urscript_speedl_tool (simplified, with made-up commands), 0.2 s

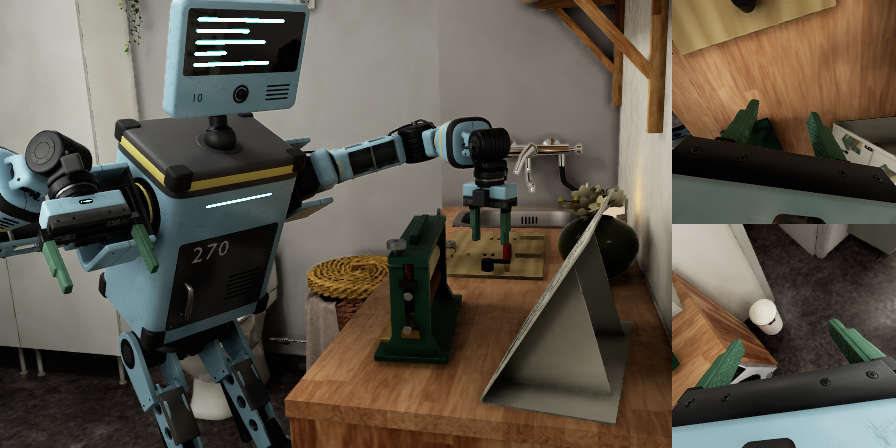R -322 241 884, 45 71 -54, -77 0 -64, 110. L 325 366 1466, 0 100 0, 70 0 -72, 63. Base. Camera 1381, -1 21 98, 100 6 0

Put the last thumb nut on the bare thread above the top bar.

right: speedl(in_tool([0.000, 0.000, 0.000, 0.00, 0.00, 0.00]), a=5)
right: rq_move(0)
left: speedl(in_tool([0.022, -0.004, 0.025, 0.00, 0.00, -0.09]), a=5)
left: rq_move(109)
set_base([0.000, 0.000, 0.00])
